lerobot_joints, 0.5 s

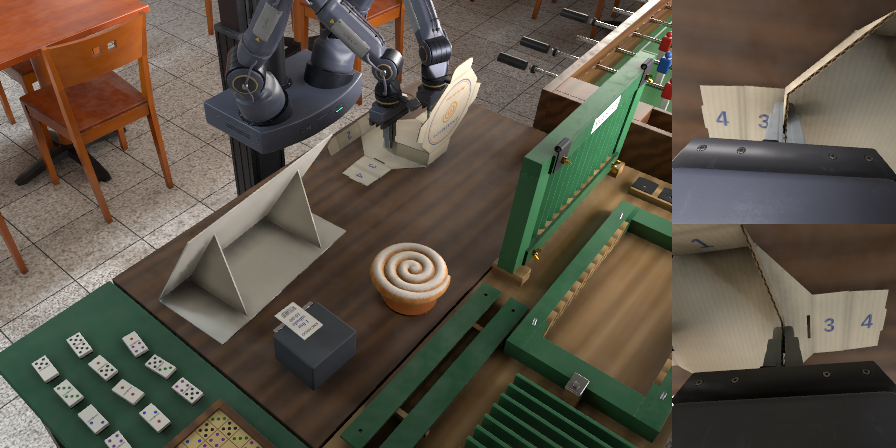R joints -40 39 -26 99 -7 46 24, 474 -74 46, 11 0 -99, 0 -100 0, 2. L joints -25 39 -15 100 -17 43 25, 485 119 15, 9 0 -100, 1 -100 0, 2. Torso joints 418. Base. Camera 1296 -1232 1046, -49 55 -68, 75 66 0
{"right_j1.pos": -40.2, "right_j2.pos": 39.3, "right_j3.pos": -25.8, "right_j4.pos": 98.8, "right_j5.pos": -7.1, "right_j6.pos": 46.0, "right_j7.pos": 23.6, "right_grip.pos": 2, "left_j1.pos": -25.1, "left_j2.pos": 38.8, "left_j3.pos": -15.1, "left_j4.pos": 99.8, "left_j5.pos": -16.6, "left_j6.pos": 43.1, "left_j7.pos": 25.3, "left_grip.pos": 2, "t1.pos": 417.8, "forward.pos": 0.0, "left.pos": 0.0, "turn_left.pos": 0.0}

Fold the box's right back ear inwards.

{"right_j1.pos": -51.6, "right_j2.pos": 49.7, "right_j3.pos": -35.3, "right_j4.pos": 90.8, "right_j5.pos": 0.5, "right_j6.pos": 54.2, "right_j7.pos": 60.0, "right_grip.pos": 0, "left_j1.pos": -24.8, "left_j2.pos": 39.6, "left_j3.pos": -15.1, "left_j4.pos": 100.3, "left_j5.pos": -16.6, "left_j6.pos": 41.9, "left_j7.pos": 25.2, "left_grip.pos": 0, "t1.pos": 416.8, "forward.pos": 0.0, "left.pos": 0.1, "turn_left.pos": 0.0}
